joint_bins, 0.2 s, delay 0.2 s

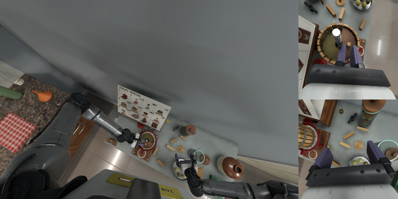R joints 20 59 -114 124 -45 -70 -72, 146 -246 239, 63 15 -77, 23 -97 0, 94. L joints 54 30 -136 109 -18 -15 -127, 175 56 207, -14 -69 -71, -98 20 0, 16. Torso joints 679. Base. Head 11 69. Camera 215 11 1022, 36 7 -93, 19 -98 0

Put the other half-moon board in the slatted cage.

128 127 128 128 128 128 128 255 113 141 142 136 123 109 137 97 128 128 128 128 128 128
